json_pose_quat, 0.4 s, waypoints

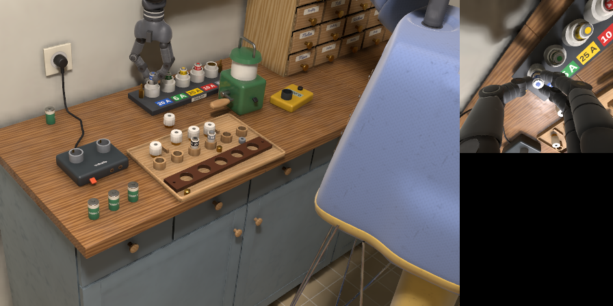R 830 -51 954, 0 1 -100, -92 -40 -1, 11, tips 0 -17 176, 15 16 178, -15 16 178. Camera -201 1221 1817, 41 -71 -57, -83 -55 9
{"arm": {"position": [0.830, -0.051, 0.954], "rotation": [0.004, -0.836, 0.549, 0.001], "gripper": 0.011, "thumb": [0.000, -0.017, 0.176], "index": [0.015, 0.016, 0.178], "middle": [-0.015, 0.016, 0.178]}}

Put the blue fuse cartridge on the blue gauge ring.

{"arm": {"position": [0.831, -0.052, 0.949], "gripper": 0.000, "thumb": [0.000, -0.012, 0.174], "index": [0.015, 0.011, 0.176], "middle": [-0.015, 0.011, 0.176]}}
